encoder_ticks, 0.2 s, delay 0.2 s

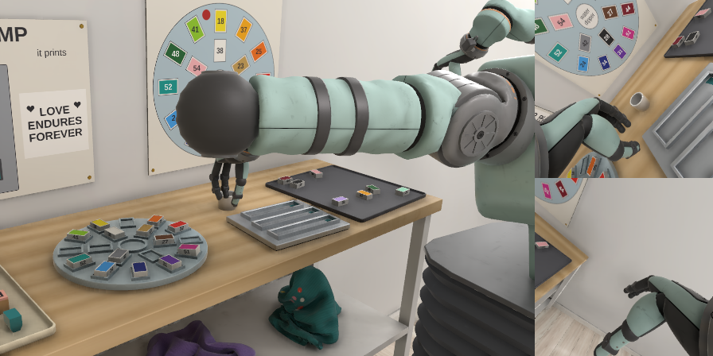R joints 84 90 -51 124 -131 91 -148, 506 -268 1009, 0 0 -100, 100 0 0, 81, tips 13 -10 103, 18 89 104, 3 90 105. L joints 24 94 -21 132 67 -68 84, 462 341 855, 5 1 -100, -100 -6 -5, 25, tips 13 -21 104, 18 -58 106, 3 -58 105. Torso joints 167. Base. Camera -345 806 1199, 79 -53 -31, -55 -84 5
3003,3077,1464,3461,562,3079,364,81,13,-10,103,18,89,104,3,90,105,2318,3114,1807,3548,2810,1271,3008,25,13,-21,104,18,-58,106,3,-58,105,167,0,0,2048

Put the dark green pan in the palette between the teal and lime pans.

3003,3078,1464,3461,563,3078,364,81,13,-10,103,18,89,104,3,90,105,2536,2905,1675,3539,2936,1253,2633,25,13,-21,104,18,-57,105,3,-58,105,167,0,0,2048
